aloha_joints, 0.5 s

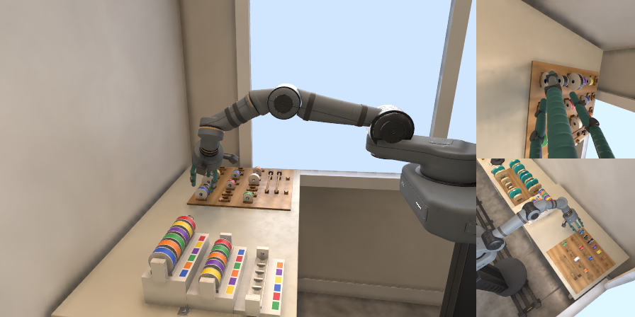R joints 27 -25 69 51 -56 57 -47, 782 -234 77, 28 -50 -82, 74 -43 51, 66. Torso joints 747. Base. Camera 435 857 556, 18 -93 -32, -98 -18 -3
[0.466, -0.435, 1.211, 0.882, -0.981, 0.991, -0.822, 0.52, 0.747, 0.000, 0.000, 0.000]

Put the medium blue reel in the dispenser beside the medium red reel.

[0.416, -0.339, 1.324, 0.752, -0.960, 0.970, -0.874, 0.52, 0.747, 0.000, 0.000, 0.000]
